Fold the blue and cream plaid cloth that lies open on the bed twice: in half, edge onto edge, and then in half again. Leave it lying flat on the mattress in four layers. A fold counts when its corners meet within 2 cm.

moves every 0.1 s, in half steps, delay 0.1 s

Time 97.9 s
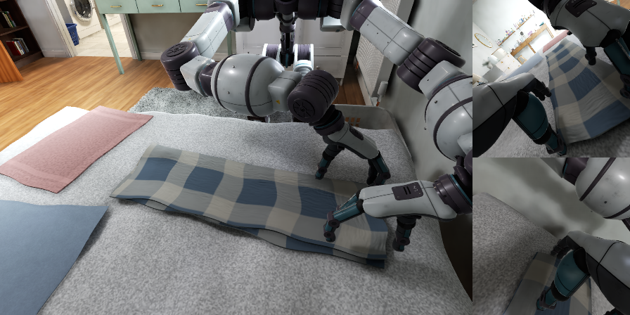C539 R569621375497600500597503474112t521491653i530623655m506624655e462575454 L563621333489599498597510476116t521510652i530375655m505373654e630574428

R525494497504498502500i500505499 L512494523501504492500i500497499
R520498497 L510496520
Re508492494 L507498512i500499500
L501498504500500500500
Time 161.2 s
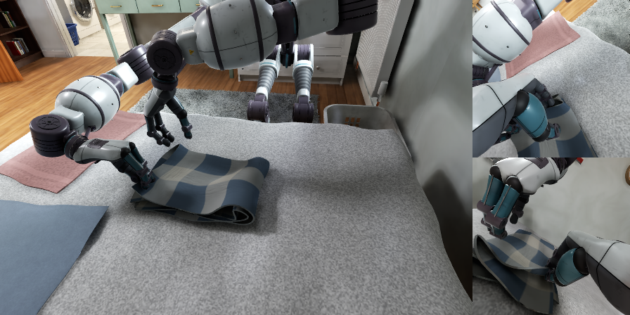C539 R437621380551585485581447476000t522547654i531566656m506563654e408587498 L454613418533594488591465477050t521477653i529407655m506406654e569535428

R503494500 L490500497500502497500
R506486501 L479500495501504492500e463520510
R507478502 L472504496501508482500e435534520
R508474504 L472510496501512474500e418540530
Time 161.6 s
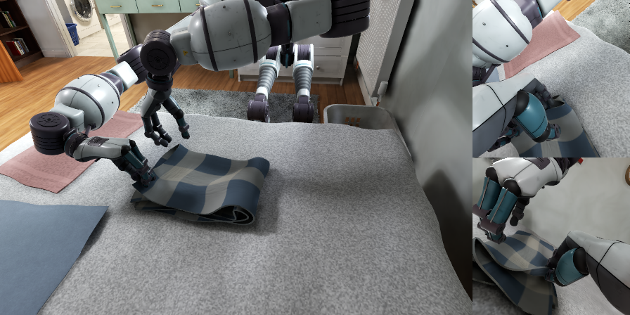C539 R438618380551585485581447476000t522547654i531566656m506563654e408586499 L451613417539591488588459474051t521478653i529407655m506407654e561539430

R512472506 L476514498499512476500e417540532
R513472508 L481516501500510480500e433538530
R512476506 L490518500499506488500e459534518
R508484504 L494516499e483526507
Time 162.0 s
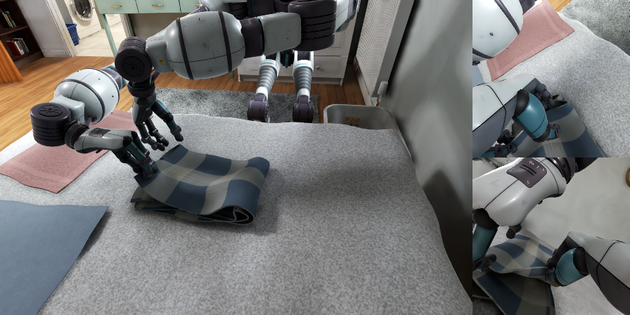C539 R440613381551585485581447476000t522547654i531566656m506563654e406585501 L447616416550585485579448468051t521478653i529407655m506407654e548547436

R507492502t502523492 L499508498499502498500
L500502500
hold
R500502500
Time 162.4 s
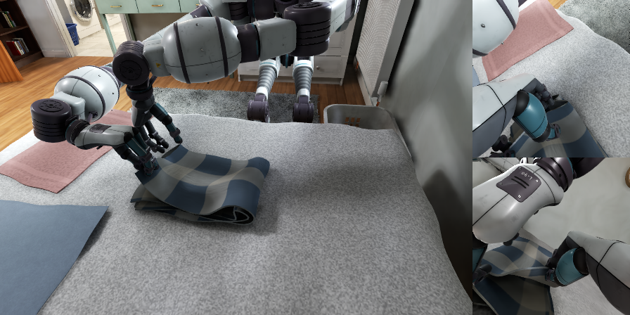C539 R441612382551585485581447476000t522547654i531566656m506563654e405584501 L447617416551585484578447467051t521478653i529407655m506407654e547549436

hold
hold
hold
L496512498
L494526495
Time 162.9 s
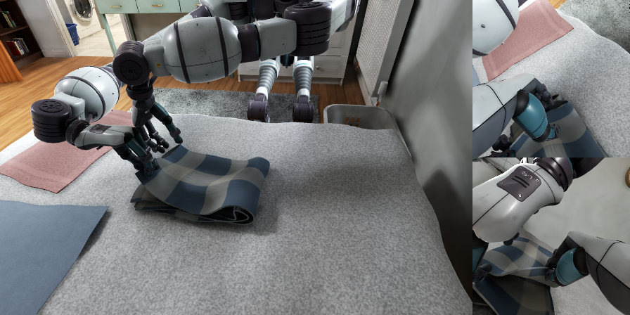C539 R441612382551585485581447476000t522547654i531566656m506563654e405585501 L447618416551585484578447467051t521478653i529407655m506407654e547550437

L496530495
L502524496e502524499
R500498500 L511516495e512526493
L518510494e520522490
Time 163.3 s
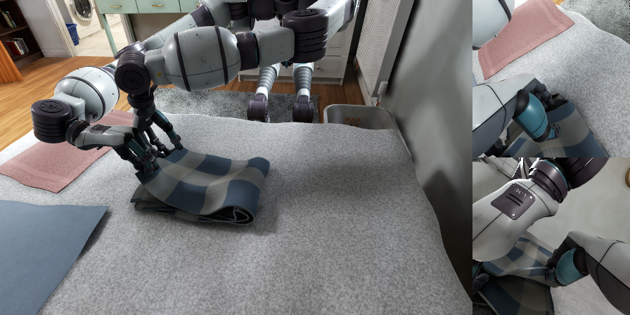C539 R441612382551585485581447476000t522547654i531566656m506563654e405585501 L447623415551585485578447467051t521478653i529407655m506407654e547555436

L522504496
L523502501
L523500501
L522498499
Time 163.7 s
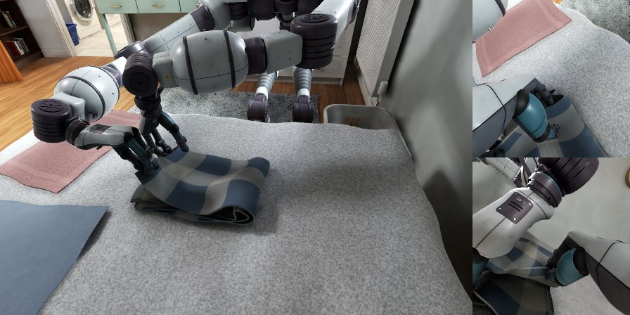C539 R441612382551585485581447476000t522547654i531566656m506563654e405585501 L452624415551585484578447467051t521478653i529407655m506407654e553556434

L520498500
L517498500
L510498500
hold
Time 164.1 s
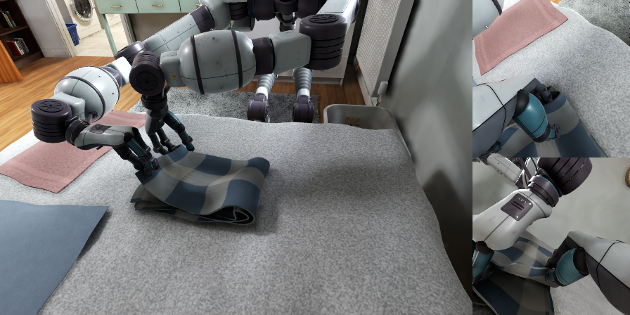C539 R441612382551585485581447476000t522547654i531566656m506563654e405585501 L455623415550585484578447467051t521478653i529407655m506407654e556556432

hold
L500500500500498500500
hold
hold
hold
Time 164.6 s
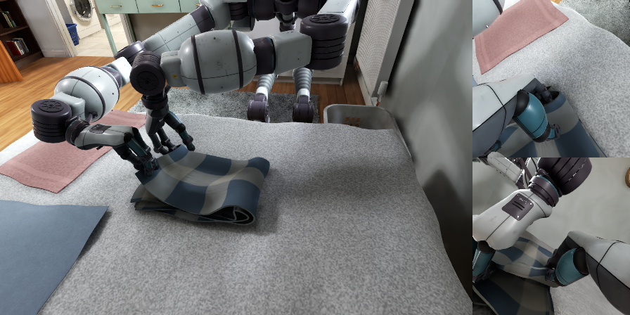C539 R441612382551585485581447476000t522547654i531566656m506563654e405585501 L455623415551585485579447468051t521478653i529407655m506407654e557556432

L497502502500502500500t500498500i500503500m500502500
L494504505i500501500m500500501
L494504505t501492499i500505499m500502500
L494502502t500498500i500502500m500502500
L496502501t500497500i500504500m500505500
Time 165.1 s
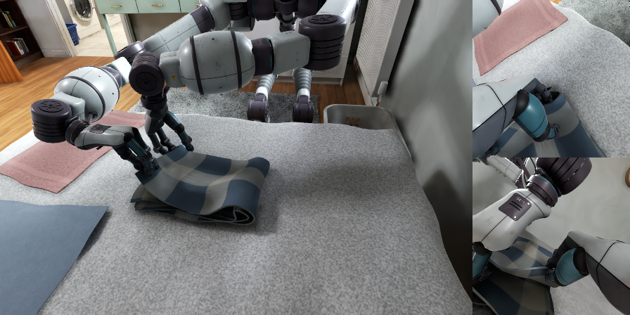C539 R441612382551585485581447476000t522547654i531566656m506563654e405585501 L454624415551585484578447467044t522473653i529410654m506408654e555556433

L495502504t499498501i500503501m500505500
L495502504i500504500m500505500
L494502502t500496500i500505500m500505500
L496502501t500496500i500505500m500505500
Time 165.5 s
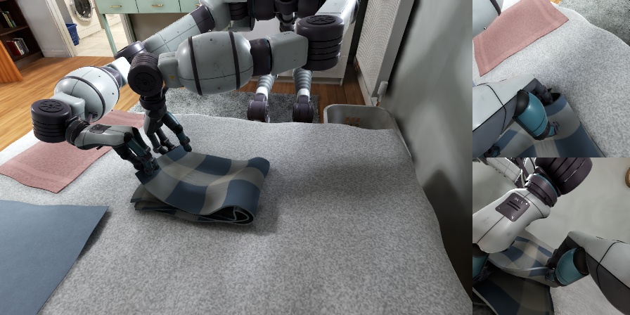C539 R441612382551585485581447476000t522547654i531566656m506563654e405585501 L453624416551585484578447467037t521471653i529414655m506414654e554557433

L496500501t500494500i500505500m500505500
L494500502t500496500i500505500m500505500
Lt500495500i500505500m500505500
L495502504t500496500i500505500m500505500
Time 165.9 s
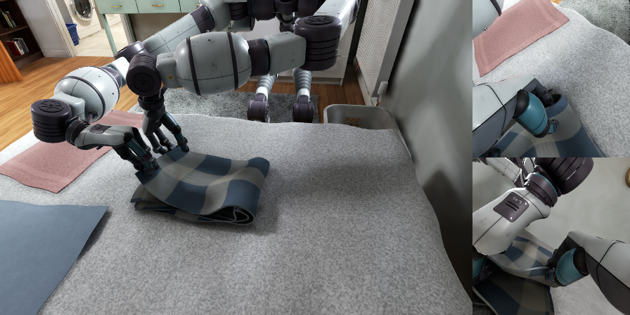C539 R441612382551585485581447476000t522547654i531566656m506563654e405585501 L452625416551585484578447467025t522466653i529420655m506420654e553557434

R500500500 Lt500495500i500505500m500505500
L494500502t500496500i501505500m500505500
L494500502t500496500i501505500m500505500
L494500502t500496500i500505500m500505500
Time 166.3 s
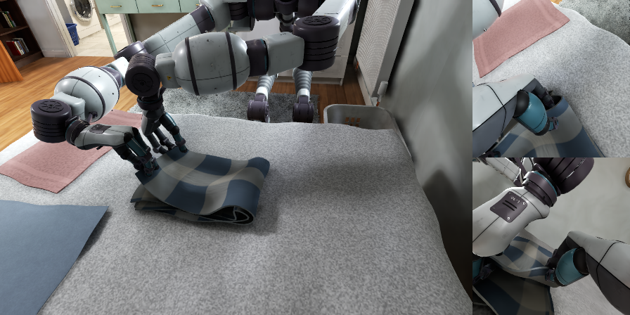C539 R441612382551585485581447476000t522547654i531566656m506563654e405585501 L451625416551585484578447467014t522460653i530426655m506426654e552557434

L495500504t500496500i500506500m500505500
Lt500495500i500506500m500505500
L498498501t499495500i500506500m500505500
R498504501 L500494500t499495500i500506500m500505500
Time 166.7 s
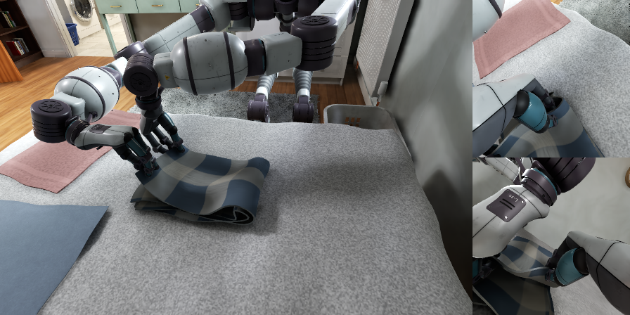C539 R441612382551585485581447476000t522547654i531566656m506563654e405585501 L450625417551585484578447467004t522456654i530432655m506432655e551557434

R498510501 L500488500t500494500i500507499m500506500
R496516501 L497486500502496499500t500497499m500506499
R496520501 L491488502502492499500t500489497i499508497m500504498
R491522502 L485492503500490500500t501481494i499512495m501506496e486488505
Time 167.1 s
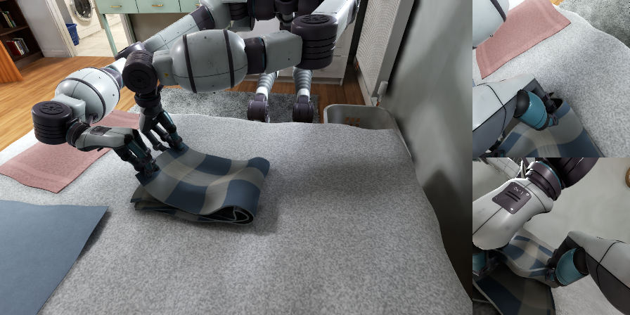C539 R440614382551585485581447476000t522547654i531566656m506563654e406586501 L450622417551585486579447468002t522458655i530435656m505435656e550556435

R490522503 L482494503500488500500t502474492i499516494m501508496
R487520502 L482496503500486500500
R485518503e500498503 L482500503500486500500
R488516504 L484502502498488501500
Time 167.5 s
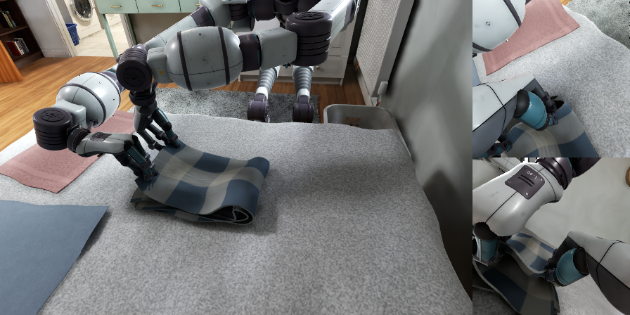C539 R438619382551585485581447476000t522547654i531566656m506563654e406587501 L446621418552585491581447476000t522456655i531437655m506435656e547555437

R490510503 L487500502498490501500
L492500503
hold
hold
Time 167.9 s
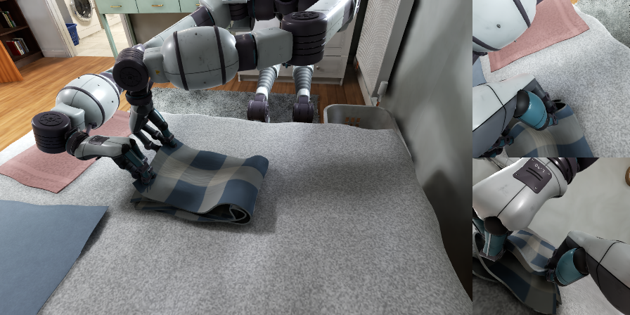C539 R436621383551585485581447476000t522547654i531566656m506563654e406587501 L444621419553585494583447481000t522456655i532437655m506435656e545555437

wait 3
L500500500
hold
R500502500t502521493i498484494
R498504501500502500500t501513495i498493497m500500499
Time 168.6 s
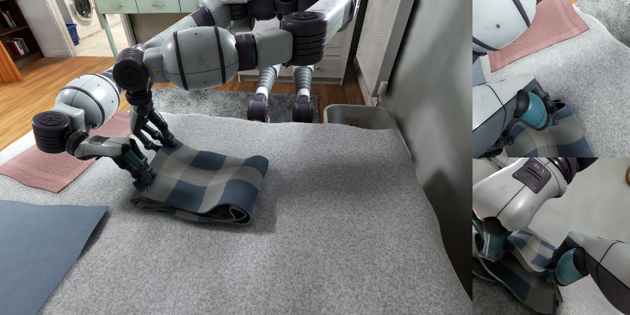C539 R436621383551585485581447476000t522547654i531566656m506563654e406587501 L444621419553585493583447481000t522456655i532437655m506435656e545555437

R496506501t500506498i499500499m500502500
R494504502t500499499i499507500m500507501
R496504501t500502499i499499498m500503501
R496504501t500498499i499501498m500505500
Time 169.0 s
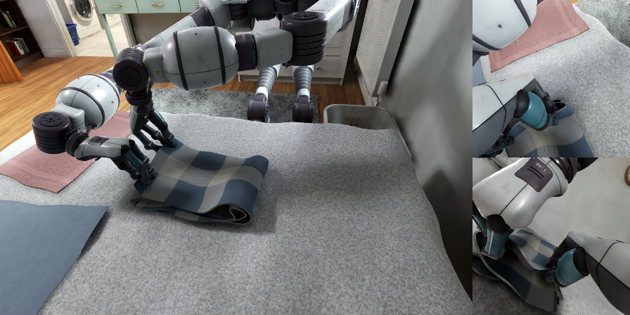C539 R435622383551585485581447475002t521547653i530571656m506568655e406588502 L444621419553585493583447481000t522456655i532437655m506435656e546555437

R496504501t500499500i500498498m500502500
R495502504t500495500i500503499m500505500
R494504502t500497500i500502499m500502500
R489504498t500494500i500506500m500505500
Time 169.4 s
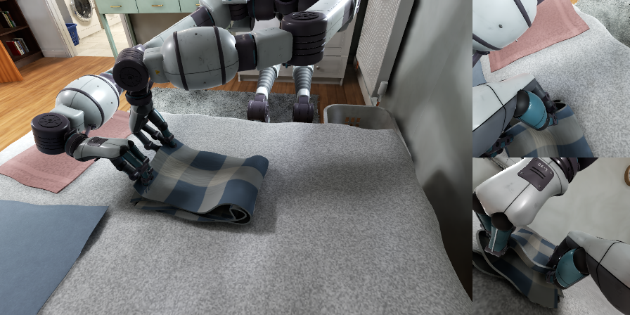C539 R434622383551585485581447475008t521544653i530571654m506572655e406588502 L444621419553585493583447481000t522456655i532437655m506435656e546555437

R485504496t500498500i500503501m500502500
R480502497t500495500i500505501m500505500
R479500498498500501500t500498500m500503500
R479498498t500494500i500505500m500506500
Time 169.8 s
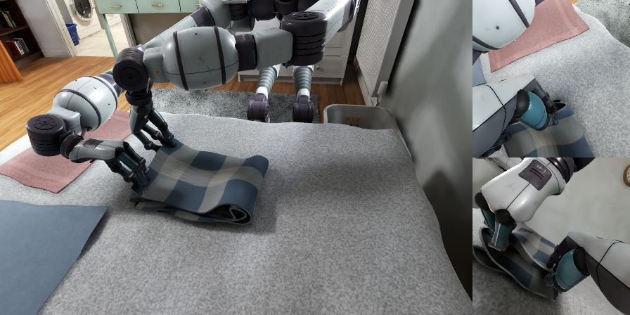C539 R430623383551585484581447475017t521539653i530577654m506577654e407587500 L444621419553585493583447481000t522456655i532437655m506435656e545555437

R480496497t500498500i500502500m500502500
R482494496t500496500i500504500m500504500
R486492495i500502500m500501500
R491490494t500495500i500505500m500505500
